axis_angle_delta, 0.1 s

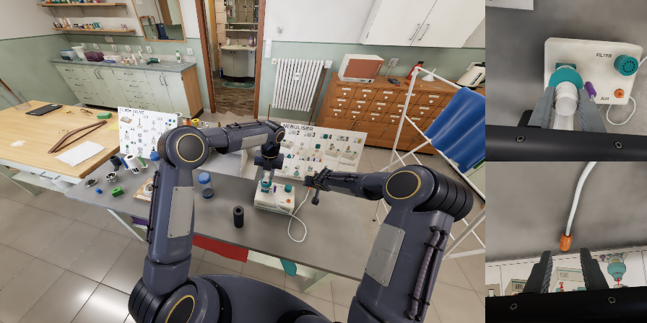R 654 -198 44, 57 -2 -82, 5 100 0, 34. L 541 33 176, 0 -3 -100, -2 -100 2, 28. Base. Head 14 43. Camera 54 20 707, 71 18 -68, 25 -97 0

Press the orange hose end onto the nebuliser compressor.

right position: 0.1 0.0 -0.3; rotation: 0.46 0.26 0.85 0.2
left position: 0.0 0.0 -0.1; rotation: -0.58 0.79 -0.17 0.2; gripper: 0.0
base: 0.0 0.0 0.0
